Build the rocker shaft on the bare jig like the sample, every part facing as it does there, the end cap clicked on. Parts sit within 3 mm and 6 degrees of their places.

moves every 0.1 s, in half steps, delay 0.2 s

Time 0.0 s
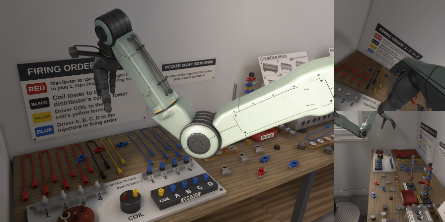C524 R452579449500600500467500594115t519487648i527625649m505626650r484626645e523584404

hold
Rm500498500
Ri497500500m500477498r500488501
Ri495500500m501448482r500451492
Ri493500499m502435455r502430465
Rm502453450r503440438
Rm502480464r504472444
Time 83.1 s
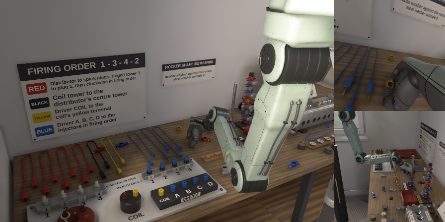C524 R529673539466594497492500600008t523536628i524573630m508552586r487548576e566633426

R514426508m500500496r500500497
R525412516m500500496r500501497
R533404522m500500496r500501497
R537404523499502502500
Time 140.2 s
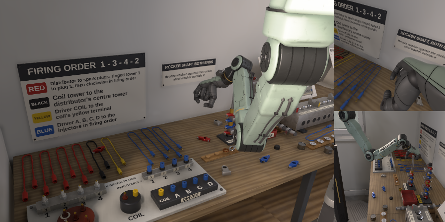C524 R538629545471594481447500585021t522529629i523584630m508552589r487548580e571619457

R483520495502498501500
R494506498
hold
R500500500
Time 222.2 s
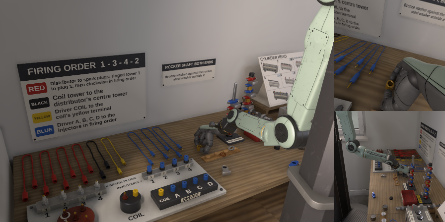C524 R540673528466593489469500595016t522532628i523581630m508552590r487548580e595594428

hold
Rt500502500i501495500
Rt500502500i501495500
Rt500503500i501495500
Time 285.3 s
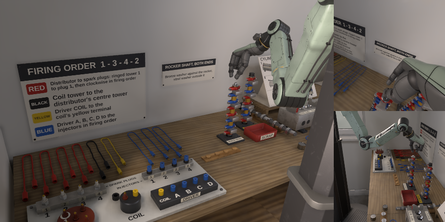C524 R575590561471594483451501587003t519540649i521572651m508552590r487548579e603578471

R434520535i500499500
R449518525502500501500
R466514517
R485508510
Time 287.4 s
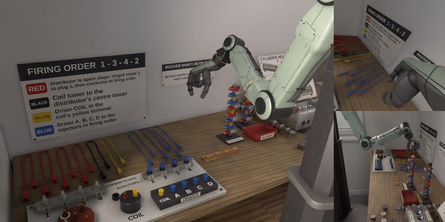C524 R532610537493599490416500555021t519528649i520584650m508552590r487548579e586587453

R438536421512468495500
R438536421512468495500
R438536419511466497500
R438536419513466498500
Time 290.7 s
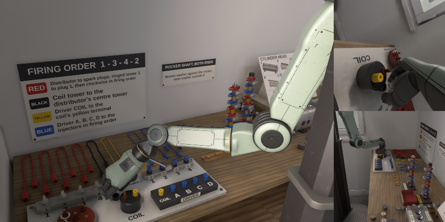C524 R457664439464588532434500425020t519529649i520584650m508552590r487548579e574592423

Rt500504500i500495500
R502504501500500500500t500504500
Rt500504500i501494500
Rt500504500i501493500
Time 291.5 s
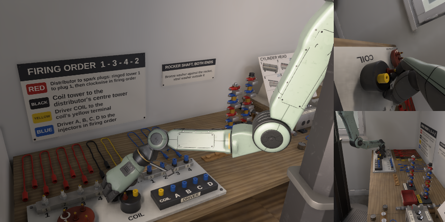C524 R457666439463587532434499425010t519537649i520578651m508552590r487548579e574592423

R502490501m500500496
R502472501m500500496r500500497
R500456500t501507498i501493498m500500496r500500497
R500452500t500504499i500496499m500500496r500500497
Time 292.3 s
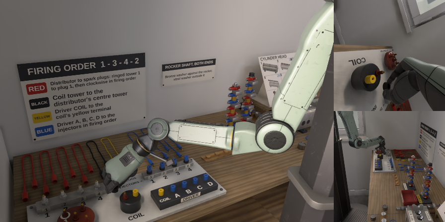C524 R457654439464587532434500425008t519538648i521577650m508552580r487549572e577592423

Rm500500501
hold
hold
R518500509497508497500
R538498519493518494500
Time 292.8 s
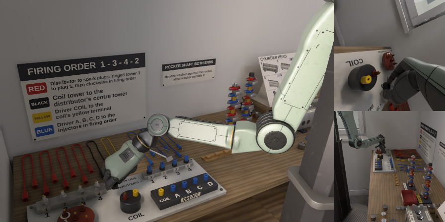C524 R457653439464588532434500425008t519538648i521577650m508553580r487550571e577592423

R551498525490524491500
R557496531489526488500
R561498534486528490500
R563498535486530490500t501506499i501493499
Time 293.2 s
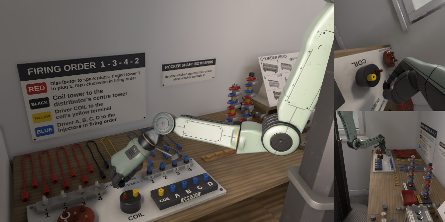C524 R466653444473591531424500435008t519538648i521577650m508553580r487550571e584593421

R563498535486530490500t501507498m500500498r500501499
R563498533486530492500t501508498i501491498m500501497r500501498
R565498534486530492500t501509498i501490498r500501497
R565498536486530492500t501510497i502489497m500501498
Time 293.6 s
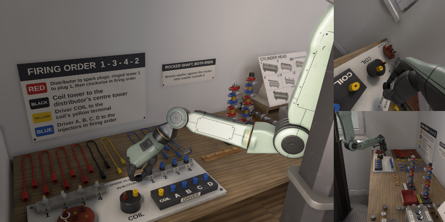C524 R481652451486596525411499454008t520538648i521577650m508553579r487550571e593594419

R564498537483528493500m500500498r499501498
R564500537483528495500
R565500536485530496500
R567500536485530496500
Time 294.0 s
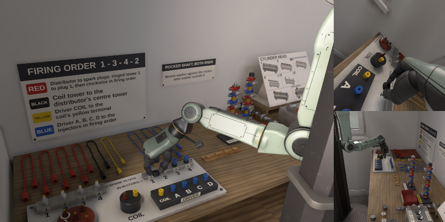C524 R495652459495599515403499475008t520538648i521576650m508554576r486551568e599595416

R567498536484530497500
R565498536484530497500
R566500538484528497500
R566502538484528499500
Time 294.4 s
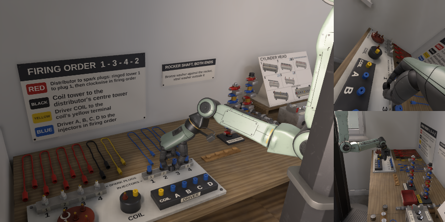C524 R510652466499600502400499498008t520538648i521576650m508554576r486552568e604594411

R568502539483530501500
R568502539485530502500
R567502541485530502500
R570504539484528504500
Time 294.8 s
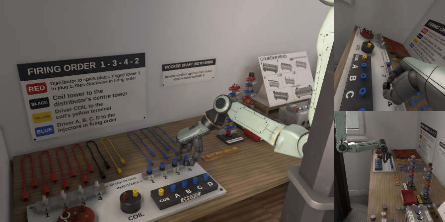C524 R525652474497599489402499521008t520538648i521576650m508554576r486552568e604594406

R570506539484528504500
R569508541486530504500
R569506541486530506500
R571508542486528506500
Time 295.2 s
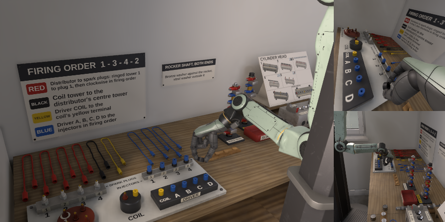C524 R540653482489597478409499542008t520538648i521576650m508554576r486552568e601594404

R571508542488528507500
R571510544487530509500
R571510542487530509500
R571510542489530509500
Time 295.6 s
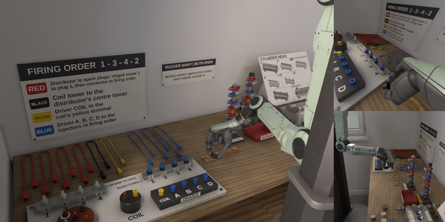C524 R555654491477593472421499562008t520538648i521576650m508554576r486552568e598594407

R573510542489528509500
R573510542488528511500
R573510544490530512500
R573512542492530512500
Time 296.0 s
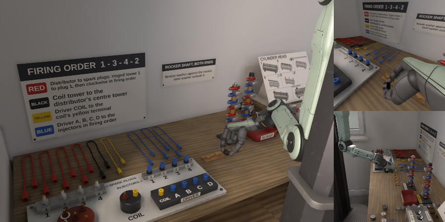C524 R570656499462587470437500578008t520538648i521576650m508554576r486552568e597595414

R572510540492530512500
R572510540492528512500
R572510540494528513500
R572510540496530513500
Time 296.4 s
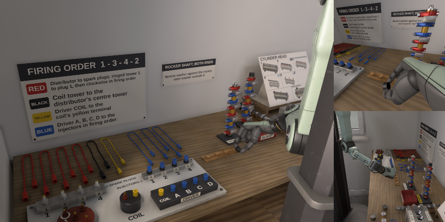C524 R586658509446580474457500590008t520538648i521576650m508554576r486552568e601594422

R570512537496530513500
R567514534496528513500t502509498i501491498
R559518532497524512500t502510498
R548524527497520510500t501507498i501492498
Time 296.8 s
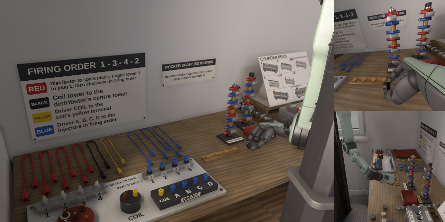C524 R601660518433572485478500598008t520538648i521576650m508554576r486552568e607593430

R532530518500514506500t500502499i501497499
R518534509501510502500t499499500i500499500
R507530504i500501500
R502524501t500499500
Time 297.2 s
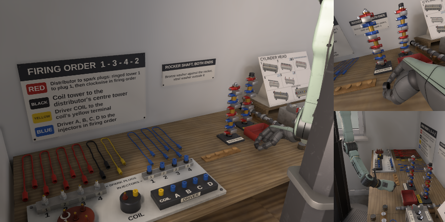C524 R610666523426567494491500600009t520537648i521577650m508554576r486552568e613592436

R500514500t500499500i500501500
R500504500t500497500i500503500
Rt500493500i499506499m500499504r500499503
Rt500493500m500498508r500499506
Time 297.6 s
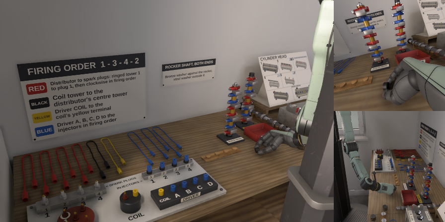C524 R610670524426567495493500600011t520536648i521579651m508554576r486552568e614591438

Rm500499510r500499506
Rt500497500r500499507
Rm499501505r501499506
Rr501498505
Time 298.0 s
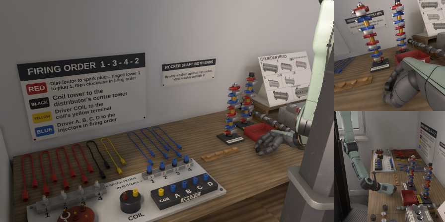C524 R610670523426567495493500600020t520529648i520584650m508552585r486550573e614591438

Rm500500503
R500498500500500494500m500500502
R498498501500500485500
R494496500501498475500
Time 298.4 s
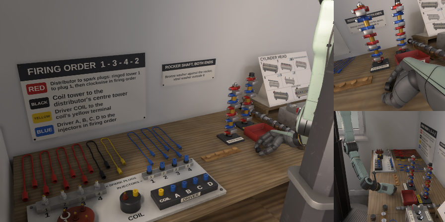C524 R610670523427568495493500600022t520528648i520585650m508552589r487548579e613591437

R492494500501498467500
R492494500502498463500
R494494500504498464500
R494494500504500464500
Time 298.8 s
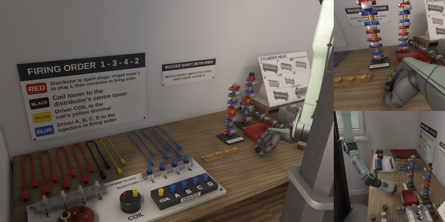C524 R610670524442582494492501600022t520528648i520585650m508552589r487548579e606594429

R491496502504500464500
R491496502504498464500
R492496500503498461500
R492498500503498461500
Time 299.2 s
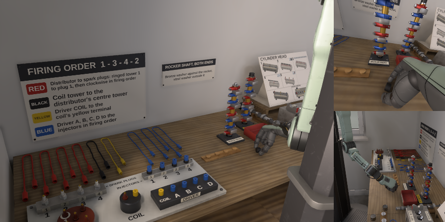C524 R610669524467594497491500600022t520528648i520585650m508552589r487548579e600594420

R490500499504498464500
R490500499504498464500
R492500500504500464500
R492500500505500462500
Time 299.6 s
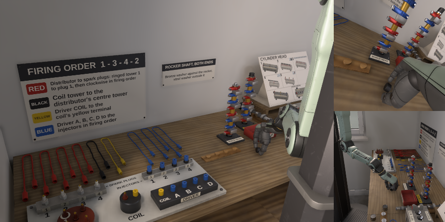C524 R609669524496600499489501599022t520528648i520585650m508552589r487548579e597594413

R492500500505500462500
R492502500504500464500
R492504498502498463500
R492504500503498461500
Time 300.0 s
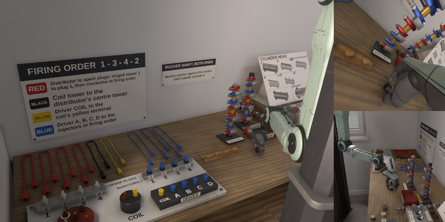C524 R608669524525597503490500599022t520528648i520585650m508552589r487548579e598594409

R492504500505500462500
R494504500505500462500
R494506498503500461500
R494506498502500463500
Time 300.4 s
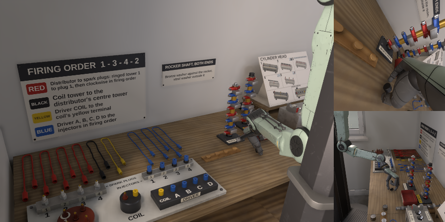C524 R608669524551586505489500599022t520528648i520585650m508552589r487548579e599594410

R496506501504500466500
R496504501503500474500
R496502499501500482500
hold
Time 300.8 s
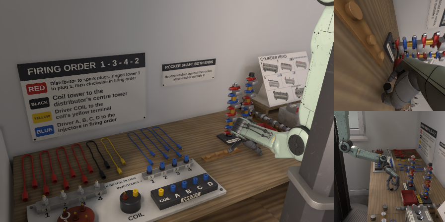C524 R607670524572569508489500599022t520528648i520585650m508552589r487548579e598595415

R500500500501500498500
hold
Rt500503500i500498500
Rt500504500i500497500
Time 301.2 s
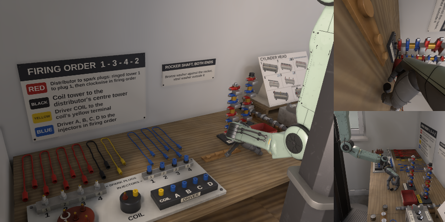C524 R607670524576564508489500599022t520528648i520585650m508552589r487548579e598595416

Rt500504500i500497500
Rt499504500i500496500
Rt499503500
Rt500503500i500496500
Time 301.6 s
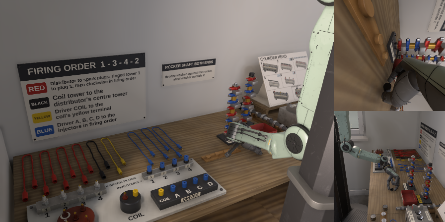C524 R607670524576564508489500599017t520532648i520582650m508552589r487548579e598595416

Rt500503500i500496500
Rt500504500
Ri500496500
Rt500500499i500499500
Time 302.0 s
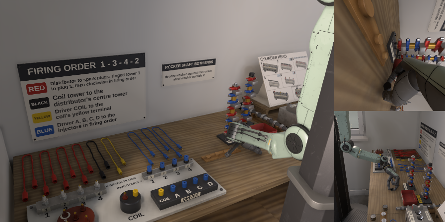C524 R607670524576565508489500599011t519535649i520578650m508552589r487548579e598595416

Rt501503499i501495499m500500499r500500499
Rt501507498i501492498m500500496r500500496
hold
Rt501509498i501492498m500500496r500500496
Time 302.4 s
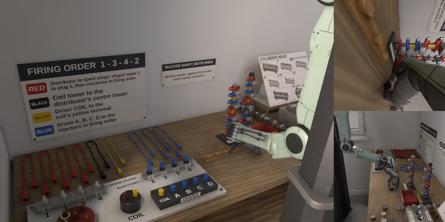C524 R607670524576565508489500599010t519536648i521577650m508552589r487548579e598595416

Rm500500496r500500497
Ri501492498m500500496r500500497
Rt501509498m500500496r500500497
Rm500500496r500501497
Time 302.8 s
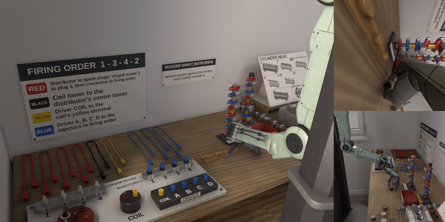C524 R607670524576565508489500599009t520537648i521576650m508553583r487548574e598595416

Rm500500496r500501497
R502498501499500504500m500500497r500501497
R502496501499500510500m500501497r500501498
R504492499498500520500
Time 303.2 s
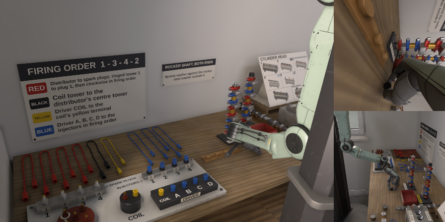C524 R607670524576565508489500599008t520537648i521576650m508553578r487549570e598595416

R506490500496500528500r499502499
R506488500496500534500
R506490502498500537500
R508492502498500537500
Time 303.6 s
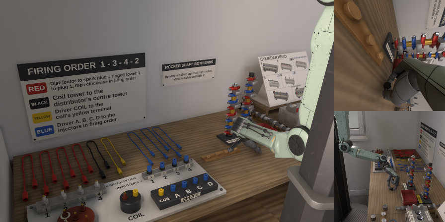C524 R608669524564577506489501599009t520537648i521576650m508554576r486551568e599594411

R508494500496500536500
R508496500496500536500
R508496502497500539500
R508498502497500539500
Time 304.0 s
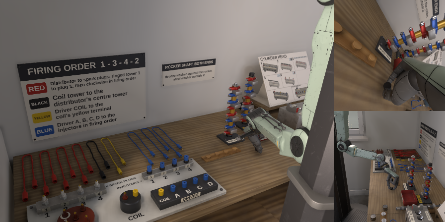C524 R608668524540592504489501599009t520537648i521576650m508554576r486552568e598594408

R508498502496500536500
R508500500496500536500
R508502500495502538500
R506502500495502538500
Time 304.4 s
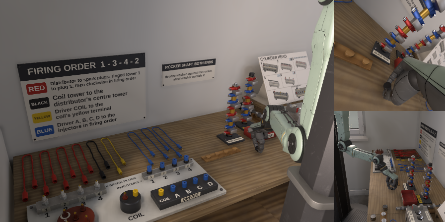C524 R609667524512599501489500599009t520537648i521576650m508554576r486552568e597594411

R508502502497500539500
R508504500497500539500
R508504502496500536500
R506508502496500536500
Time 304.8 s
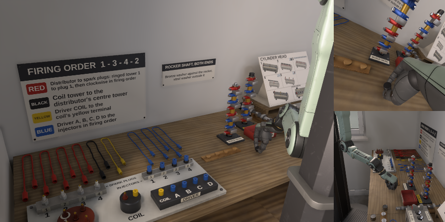C524 R609668524483598498489500599009t520537648i521576650m508554576r486552568e598595418

R508510500496500534500
R506510500496500528500t500504499i500495499
R504508501496500522500t501500500i500499500
R502504501498500514500t500499500i500501500
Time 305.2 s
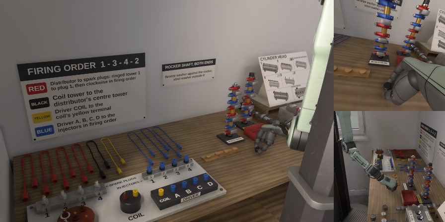C524 R610669524457590496489500599009t520537648i521576650m508554576r486552568e603594426

Rt500499500
Rt500499500i500501500
Rt500498500
Rt499494500i499505499m500500501r500500501
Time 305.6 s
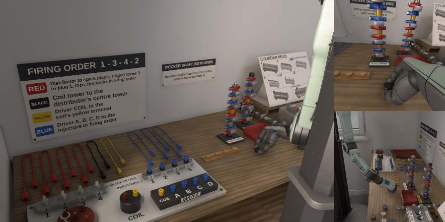C524 R610670524450586494489500599011t520536648i520578650m508554576r486552568e605594428

Rt499491500i499507499m500500502r500498505
Rt499490501i499508500m500498509r501497508
Rt499491501i500503501m500499510r501497508
Rt499493501m500499509r500499506
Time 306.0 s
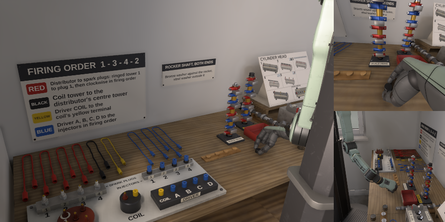C524 R610670524450586494489500599019t520531648i520584649m508553577r486550571e605594428

R500502500501500496500t499499500m500501506r500500505
R498500499501500490500i500498500m500500503r500500503
R496498501501500484500
R496498501504500480500t498502500i499498499
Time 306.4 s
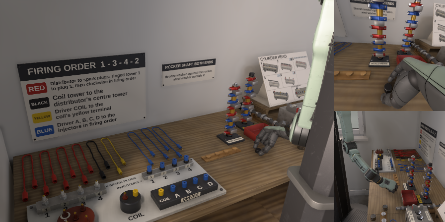C524 R610670524452587495489500599024t521526649i520585650m508552589r487548579e604594427

R496498501503500482500
R498500501501500488500t499501500
R499500502502500492500i500501500
R500500500501500496500t500501500
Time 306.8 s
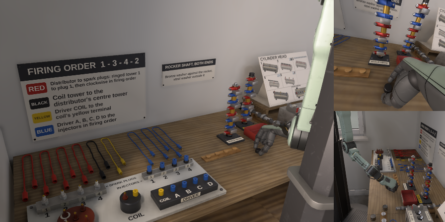C524 R609669525464593496489500599021t519527649i520583650m508552589r487548580e601594423

hold
hold
Rt500503500i500498500
Rt500505500i500496500
Rt500505500
